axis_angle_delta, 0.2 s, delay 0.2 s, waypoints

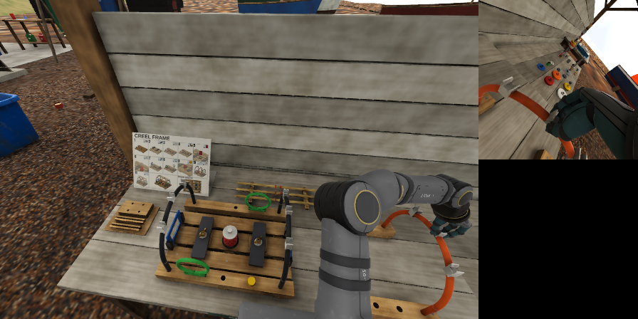R 402 -382 272, 0 1 -100, 0 -100 -1, 12, tips 13 27 104, 20 52 105, 5 52 105. Base. Camera 24 169 816, 75 10 -65, 13 -99 0

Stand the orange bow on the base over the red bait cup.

position: 0.0 -0.1 4.6; rotation: -0.80 0.03 0.60 0.8; gripper: 0.1; thumb: 0.2 2.3 -1.0; index: -0.2 -1.1 -0.4; middle: -0.1 -1.1 -0.5
base: 0.0 -0.1 0.0
